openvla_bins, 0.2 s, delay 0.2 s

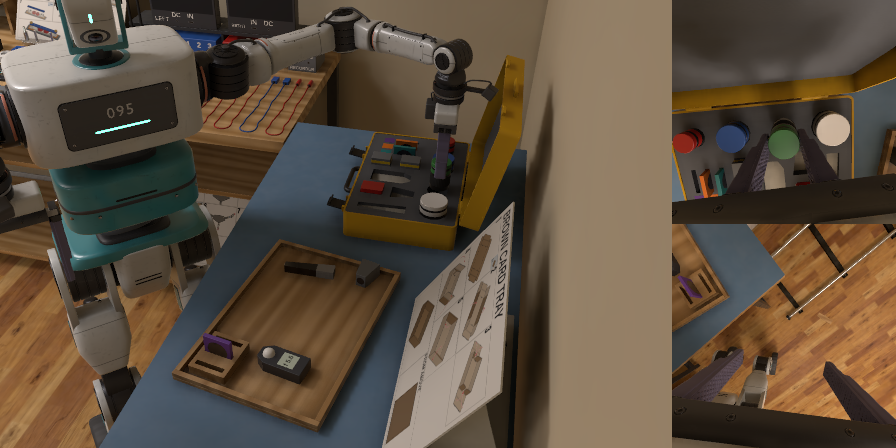R -489 96 1061, 0 80 60, -88 29 -38, 128. L 235 -128 1514, 0 80 60, -18 59 -79, 44. Base. Camera 934, 0 -80 -60

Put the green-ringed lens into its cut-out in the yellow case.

128 128 128 128 128 128 255 127 135 133 128 128 128 69 128 128 128
